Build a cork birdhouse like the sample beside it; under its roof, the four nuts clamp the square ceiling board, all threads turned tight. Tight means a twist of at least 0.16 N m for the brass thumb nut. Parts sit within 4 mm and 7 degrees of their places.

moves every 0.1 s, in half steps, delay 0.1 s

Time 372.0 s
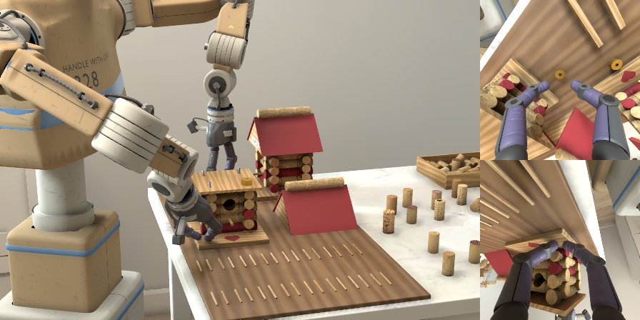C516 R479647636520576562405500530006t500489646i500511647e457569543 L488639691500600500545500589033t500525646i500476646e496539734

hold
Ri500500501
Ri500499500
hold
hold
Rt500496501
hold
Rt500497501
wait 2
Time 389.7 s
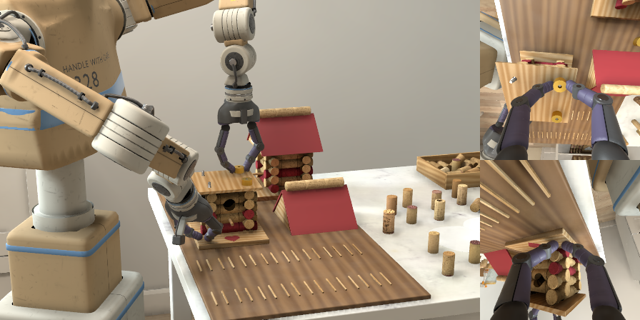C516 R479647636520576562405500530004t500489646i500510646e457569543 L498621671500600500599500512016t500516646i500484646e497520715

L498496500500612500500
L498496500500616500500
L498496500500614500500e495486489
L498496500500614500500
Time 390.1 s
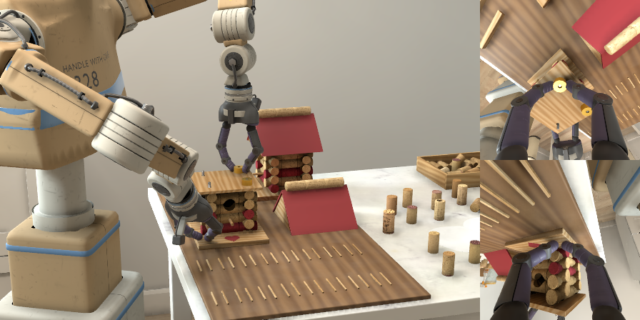C516 R479647636520576562405500530004t500489646i500510646e457569543 L498621671500600500576500435016t500516646i500484646e496517714

L498496500500612498500e499498496
L498496500500612498500
L498496500500612500500
L498496500500612500500
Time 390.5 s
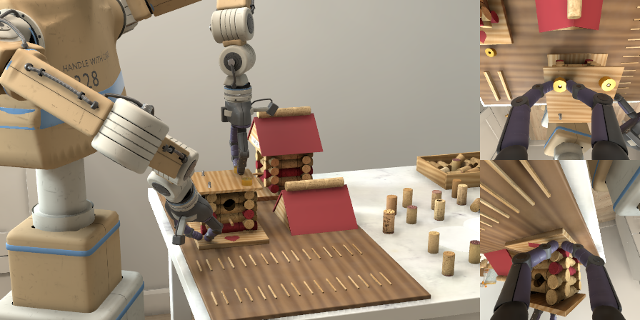C516 R479647636520576562405500530004t500489646i500510646e457569543 L498621671500600500503500400016t500517646i500484646e495516713

L498498500500612500500e503508503
L498496500500612500500
L498496500500614500500
Ri500501501 L498498500500614500500
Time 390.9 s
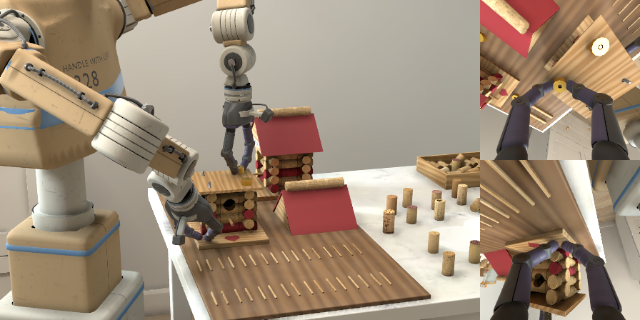C516 R479647636520576562405500530004t500489646i500510646e457569543 L498621671500600500429500429016t500517646i500484646e495516713

L498498500500614500500
L498496500500606500500
L498496500500566500500
hold
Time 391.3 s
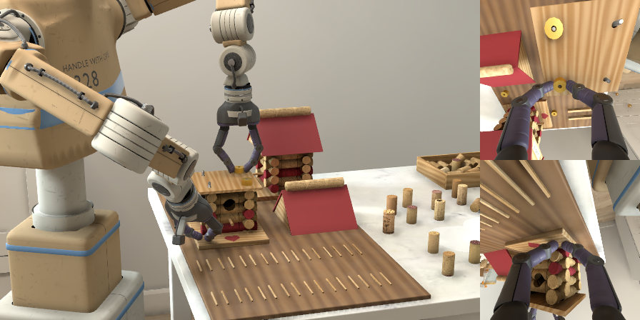C516 R479647636520576562405500530004t500489646i500510647e457569543 L498621671500600500400500499016t500516646i500484646e495514712

L498496500500504500500
hold
Rt500498502 Lt500490496i500515494
Lt500497499i500505498
Lt500501500i500499500
Ri500502500 L498498500500496500500t500503500i500497500
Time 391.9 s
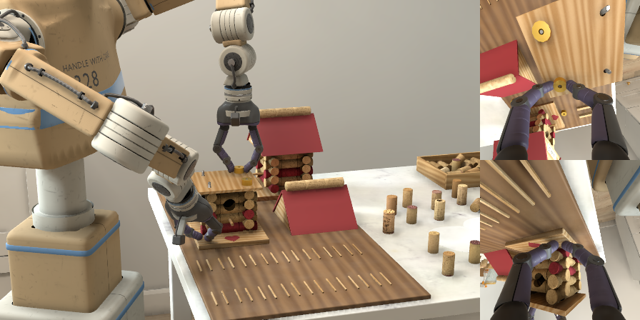C516 R479647636520576562405500530003t500490646i500510647e457569543 L498621671500600500400500504018t500518646i500483647e495514712

L498498500500486500500t500505500i500495500
Rt500497501 L498498500500450500500
Ri500501500 L498498500500412500500e503508505
Ri500499500 L498498500500392500500
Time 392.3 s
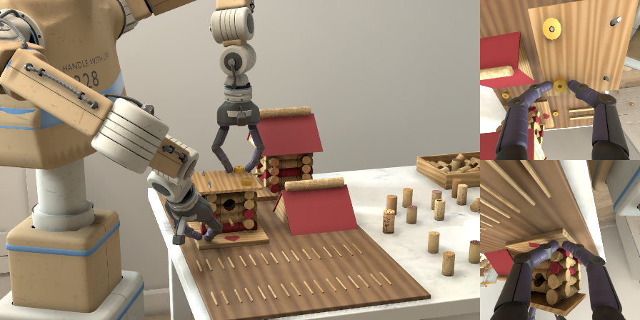C516 R479647636520576562405501530004t500490646i500511647e457569543 L498621671500600500405500469027t500522646i500479647e495515713

L498496500500386498500i500499500
L498498500500388498500
L496498501500388500500e503512505
L498498500500388500500
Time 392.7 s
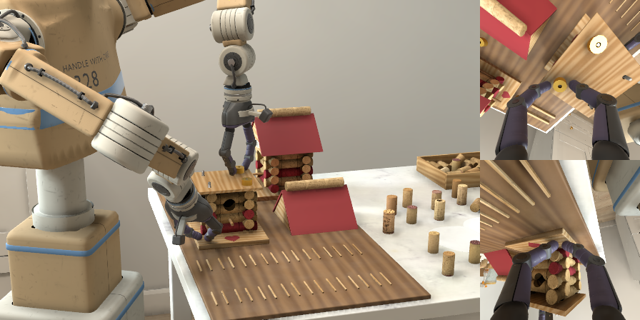C516 R479647636520576562405500530004t500489646i500510647e457569543 L498621671500600500458500409028t500522646i500478647e496518714

L498498500500386500500t500501500
Ri500499500 L498498500500390500500
L498498500500388500500e503508503
L498498500500388500500
